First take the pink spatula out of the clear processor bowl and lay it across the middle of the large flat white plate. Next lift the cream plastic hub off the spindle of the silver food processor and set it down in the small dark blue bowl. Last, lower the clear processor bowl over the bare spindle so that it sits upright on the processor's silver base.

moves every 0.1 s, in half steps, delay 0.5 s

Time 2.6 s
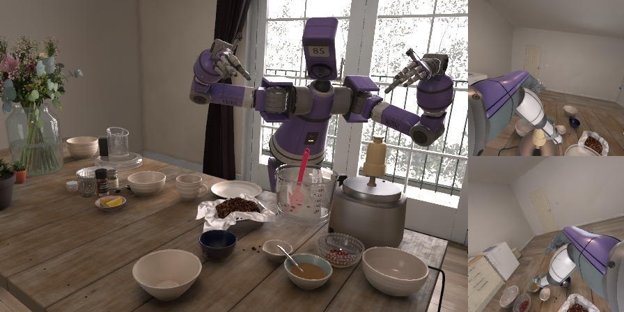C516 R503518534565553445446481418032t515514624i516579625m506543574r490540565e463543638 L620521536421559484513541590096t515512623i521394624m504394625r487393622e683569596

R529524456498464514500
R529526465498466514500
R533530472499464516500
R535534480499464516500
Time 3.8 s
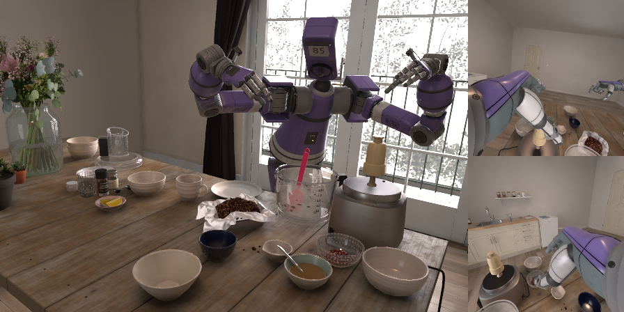C516 R521536514566575499525475406038t515510624i515583625m506543575r490540566e475548597 L620522536421559484513541590096t515512623i521394624m504394625r487393622e683569596

R548558540499464516500e504512495
R548560545499464516500e504512495
R551562550501464515500e504514495
R552564556501462515500
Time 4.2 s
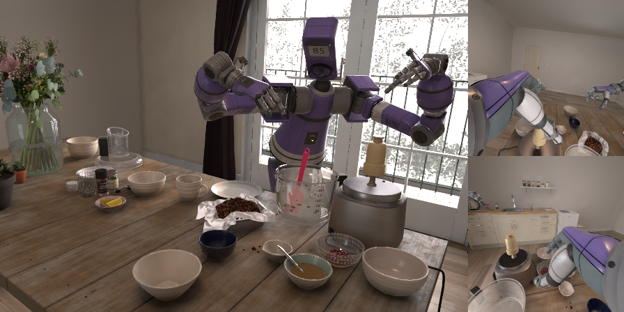C516 R529545518558581513548479415038t515510624i515583625m506543575r490540566e477550593 L620522536421559484513541590096t515512623i521394624m504394625r487393622e683569596

R551566559500464513500
R552566561500464513500
R549570560500468513500
R545576556502472512500
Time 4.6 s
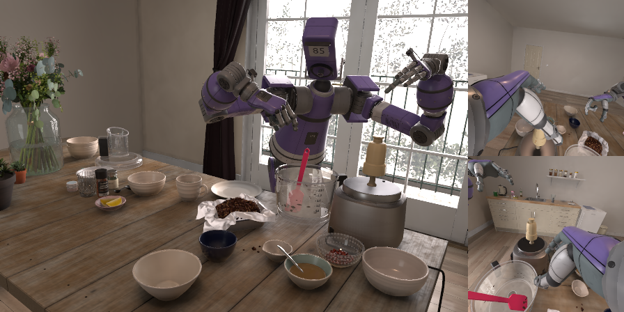C516 R540559528541587527572487432038t515510624i515583625m506543575r490540566e479553592 L620522536421559484513541590096t515512623i521394624m504394625r487393622e683569596

R534582548500478509500
R524582537500486504500
R513570525501492502500e493514513
R507554514
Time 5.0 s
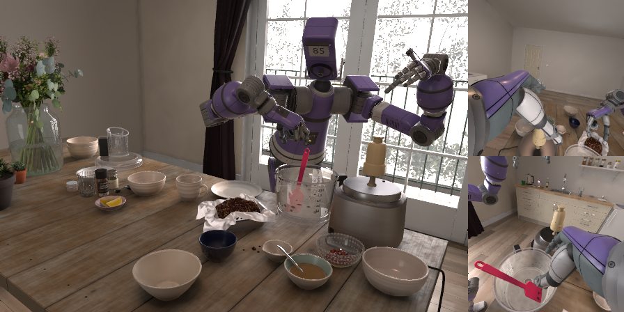C516 R549571539526590535586494450038t515510624i515583625m506543575r490540566e479557591 L620522536421559484513541590096t515512623i521394624m504394625r487393622e683569596

R503532505500500500500
hold
R500502500
hold
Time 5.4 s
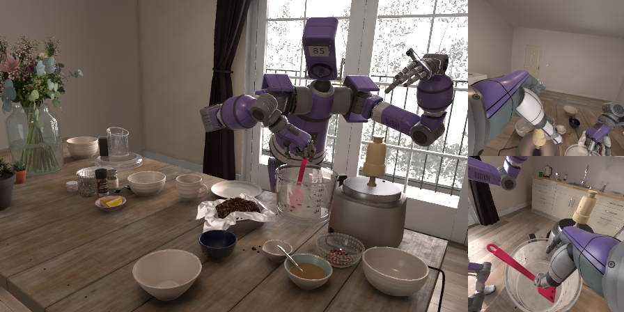C516 R555589549516591538593499463038t515510624i515583625m506543575r490540566e479562593 L620522536421559484513541590096t515512623i521394624m504394625r487393622e683569596

Rt500501500i500499500
R501508502t500505500i500495500
R502522504
R501532506t500505500i500495500
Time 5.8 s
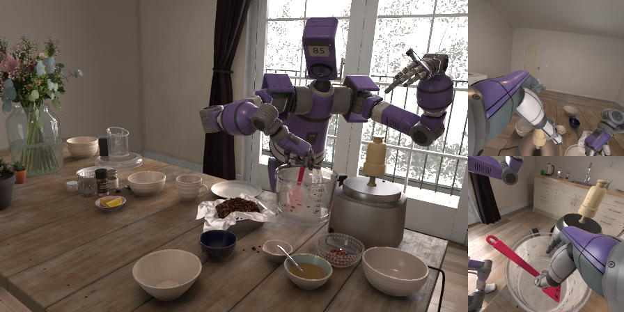C516 R555593549516591538593499463038t515510624i515583625m506543575r490540566e479563594 L620522536421559484513541590096t515512623i521394624m504394625r487393622e683569596

R501534506t500504500i500495500
R503534505t500504500i500495500
R503534505t500504500i500495500
R503536505t500504500i500495500
R501536506t500504500i500495500
R501536506t499504500i499495500
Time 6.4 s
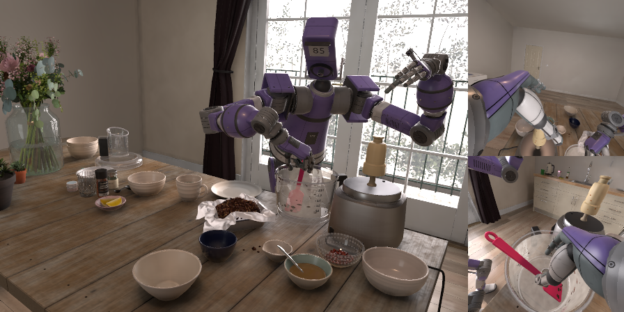C516 R556597550516591538593499463030t515515624i516578625m506543575r490540566e478564594 L620522536421559484513541590096t515512623i521394624m504394625r487393622e683569596

R503534505t499504500i499495500
R502524504t500505500i500495500
Rt500505500i500495500
Rt500505500i500495500
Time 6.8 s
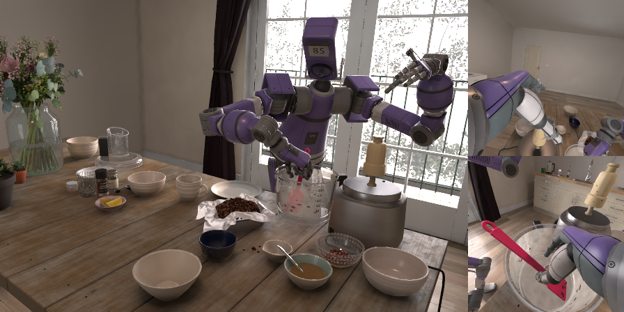C516 R556604551516591538593499463023t515520624i516572625m506543575r490540566e478566596 L620522536421559484513541590096t515512623i521394624m504394625r487393622e683569596

R500500500t500505500i500495500
Rt500505500i501494500
Rt500505500i501494500
Rt500505500
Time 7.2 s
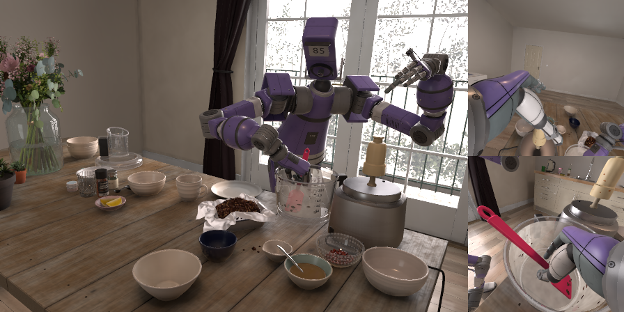C516 R557610552516591538593499463014t515525625i515565626m506543575r490540566e478568597 L620522536421559484513541590096t515512623i521394624m504394625r487393622e683569596

Rt501505498i501495498m500500499
Rt501510497i502490496m500500497r500500497
Rt501515495i502485494
Rm500500497r500500497
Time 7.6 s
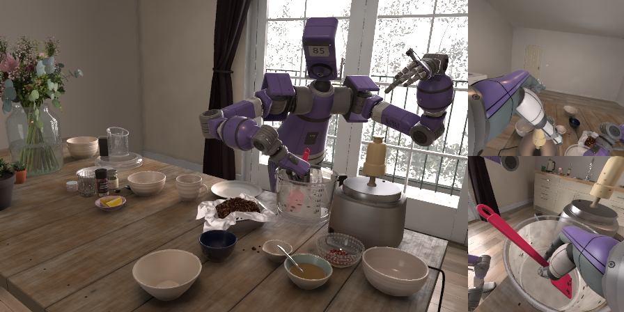C516 R557610552516591538593499463005t515531625i516559626m506543575r490540566e478568597 L620522536421559484513541590096t515512623i521394624m504394625r487393622e683569596

Rm500500497r500500497
Rm500500497
R502486504496500502500m500500497r500500497
R503466510491500505500
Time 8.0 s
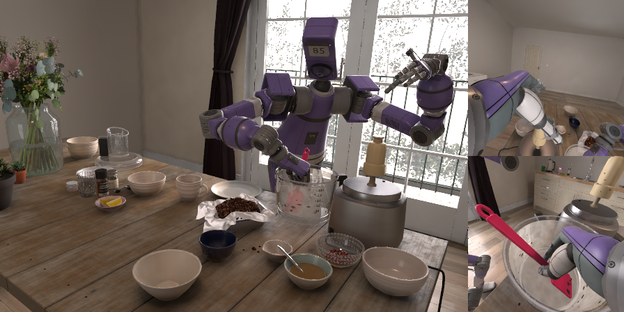C516 R557610552516591538593499463003t515532624i516557625m506544572r490540564e478568597 L620522536421559484513541590096t515512623i521394624m504394625r487393622e683569596

R506442515481500507500t502515496m500500497r500501497
R507424519476500510500
R507410521472500510500m500500497r500501498e483456511
R503410523472500510500
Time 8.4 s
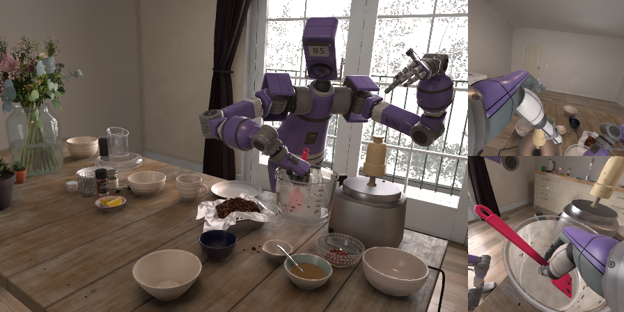C516 R557610552516591538593499463003t515533624i516557625m506544569r490540561e478568597 L620522536421559484513541590096t515512623i521394624m504394625r487393622e683569596

R494416523470498511500m500500497r500501499
R480424522470496511500
R456434520467492510500
R436450520467488510500t503515495m500501499r500501499
